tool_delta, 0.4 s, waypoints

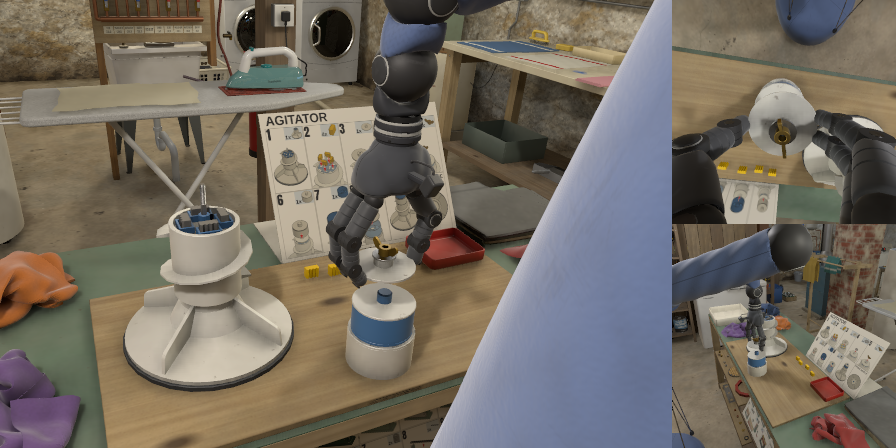R 86 392 683, -1 100 0, -87 -1 -49, 81, tips 0 -56 177, 15 47 178, -15 49 178. Camera 576, 2 44 90, 100 -5 0

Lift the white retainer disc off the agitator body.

R502497541500500500485t500509499i500494499m500492499
